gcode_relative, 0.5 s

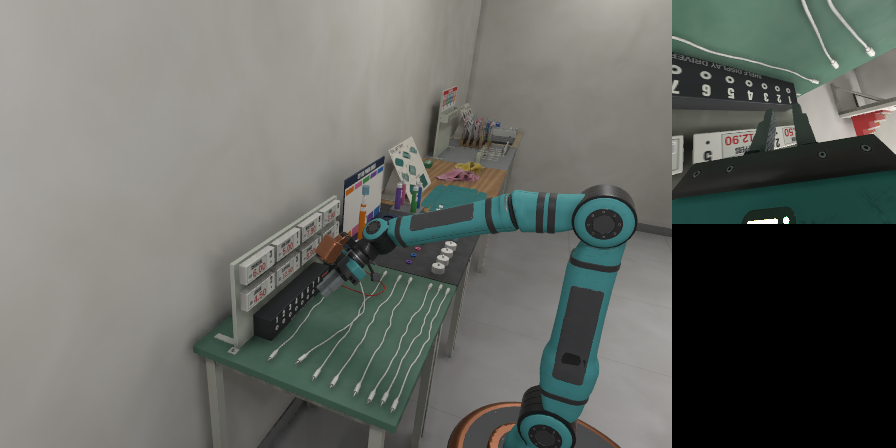R 711 -50 123, 62 44 -65, -58 81 -1, 24. Base. Camera 470 1011 795, 18 -90 -39, -97 -22 5

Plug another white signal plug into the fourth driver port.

G91 G1 X6.9 Y98.9 Z-26.9 A-0.9 B1.1 C18.2 S23.9
